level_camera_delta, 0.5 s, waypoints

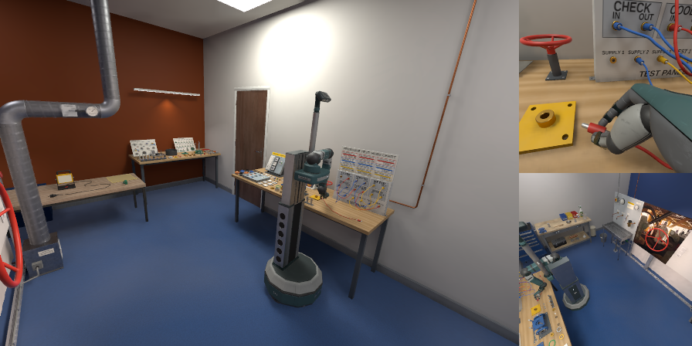R 721 880 2143, -16 79 59, 97 3 23, 4, tips 15 32 124, 16 58 125, 6 44 64. Base. Camera 1711, 2 28 96, 100 -5 0

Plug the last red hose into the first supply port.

R513494517505521524496t501510497i502490497m500501499 B500500500
